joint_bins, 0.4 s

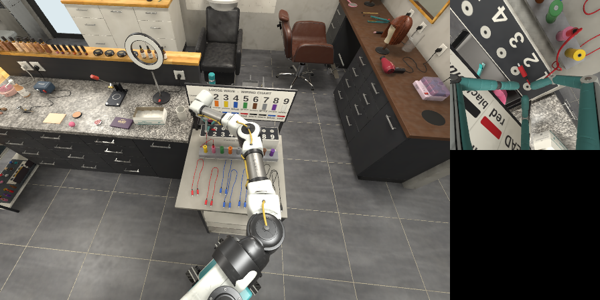R joints 84 44 -99 54 85 -73 -57, 713 -524 1031, 10 -13 -99, 36 93 -8, 24, tips 0 -19 168, 16 9 168, -16 10 168. Torso joints 533. Base. Head -42 57. Camera 31 -57 2043, 40 -35 -85, -66 -75 0

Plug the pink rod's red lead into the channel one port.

126 127 128 125 128 130 127 35 128 128 128 128 128 128 128 128 128 128 128 128 128 128 128
